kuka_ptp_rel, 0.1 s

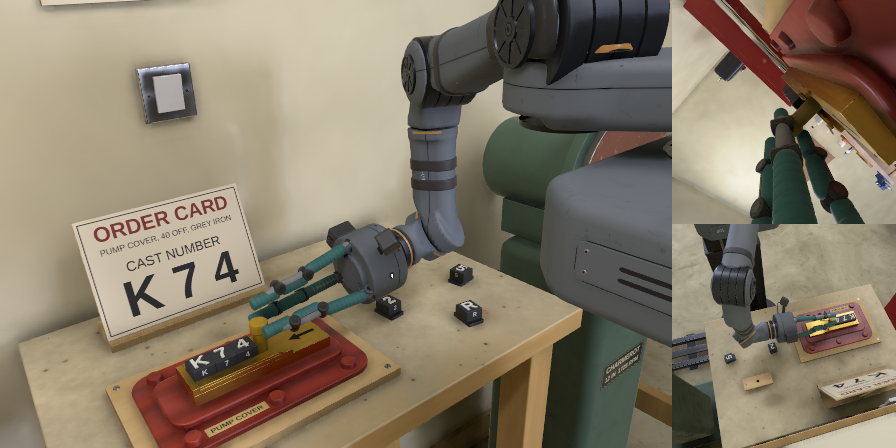R joints -36 59 96 89 37 99 -123, 461 270 954, 1 99 -10, -3 -10 -99, 28. Torso joints 908. Base. Camera -86 520 1318, 77 -51 -38, -58 -82 -6

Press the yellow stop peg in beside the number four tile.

PTP_REL {A1 0.00, A2 -0.04, A3 0.01, A4 -0.05, A5 0.03, A6 0.01, A7 0.04}
GRIP(37.7)
